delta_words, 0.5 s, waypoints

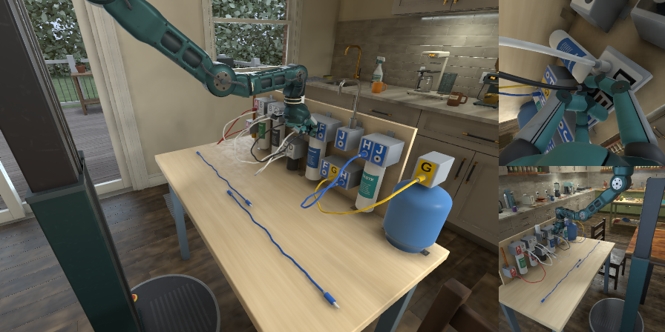R 230 334 911, 54 77 33, 66 -64 40, 22, tips 0 29 107, 12 7 151, -12 7 150. Base. Camera 579, 0 46 89, 100 0 0

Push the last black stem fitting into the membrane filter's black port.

R right 12 down 1 away 7 tipright 1 close 3i478487484m522486484 B501500500
